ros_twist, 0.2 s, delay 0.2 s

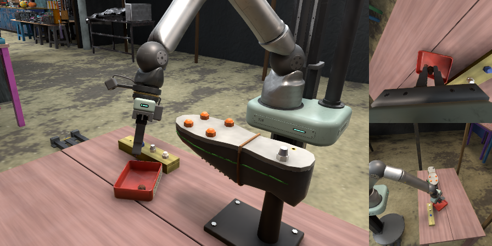R 652 -108 94, 38 11 -92, -62 -70 -34, 15. Base. Camera 1050 372 430, -71 -59 -40, -64 77 2

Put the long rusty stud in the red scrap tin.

twist: {linear: {x: 0.000, y: 0.000, z: 0.000}, angular: {x: 0.00, y: 0.00, z: 0.00}}
gripper: {position: 0.000}
cmd_vel: {linear: {x: 0.000, y: 0.000}, angular: {z: 0.00}}
